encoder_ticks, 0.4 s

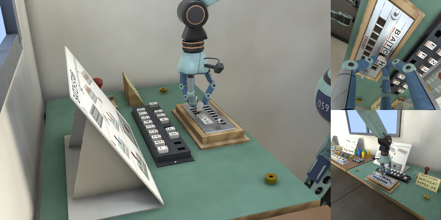R joints 8 32 101 2 39 -5, 490 -70 900, 1 0 -100, 100 -7 1, 19, tips 0 -31 147, 9 5 147, -9 5 147. Torso joints 283. Base. Camera 880 904 1307, -27 -88 -38, -95 32 -5
2138,2415,3197,2068,2493,1986,19,0,-31,147,9,5,147,-9,5,147,283,0,0,2048

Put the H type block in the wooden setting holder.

2138,2431,3198,2068,2476,1986,4,0,-28,147,7,3,146,-7,3,146,283,0,0,2048
